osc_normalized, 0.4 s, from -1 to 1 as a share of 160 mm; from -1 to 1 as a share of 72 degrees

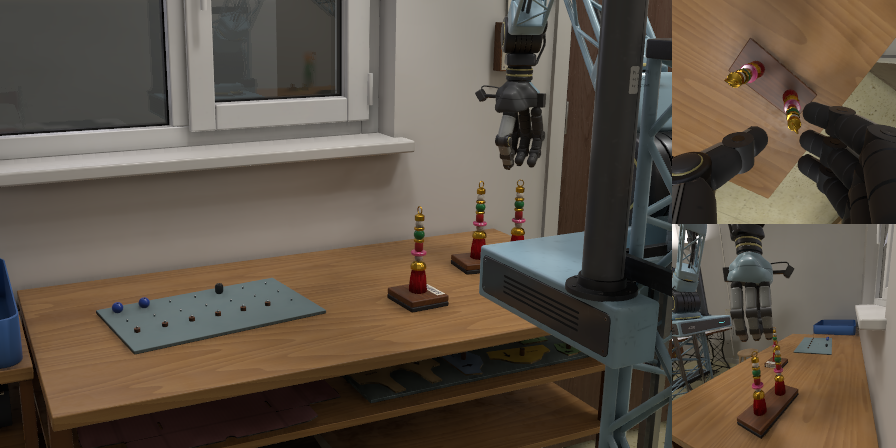R 747 -236 259, 0 0 -100, 48 -87 0, 31, tips 0 -29 176, 30 27 178, 0 26 178, -30 27 178. Base. Camera -875 940 629, 88 -39 -26, -41 -91 0

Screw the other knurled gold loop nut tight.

[0.018, 0.135, 0.004, -0.004, -0.001, 0.510, 0.59, 0.000, 0.000, 0.000, 0.000, 0.000, 0.000, 0.000, 0.000, 0.000, 0.000, 0.000, 0.000, 0.000, 0.000, 0.000]
